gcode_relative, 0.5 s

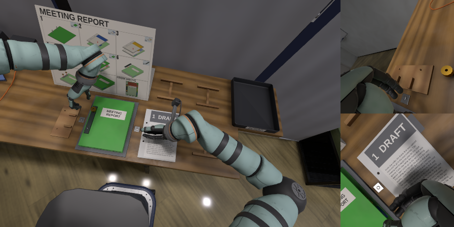R 396 -91 110, 1 94 -34, 0 -34 -94, 15, tips 13 26 104, 18 53 105, 3 53 105. L 491 172 71, 0 0 -100, 82 -57 0, 33, tips 13 -16 105, 18 -62 105, 4 -63 105. Base. Camera 212 -136 679, 43 -5 -90, 12 -99 12

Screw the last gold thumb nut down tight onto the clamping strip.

T1 G91 G1 X-0.1 Y0.4 Z0.1 A0.0 B0.0 C0.0 S15.2
T2 G91 G1 X14.9 Y35.1 Z-1.3 A0.3 B0.2 C50.5 S33.8
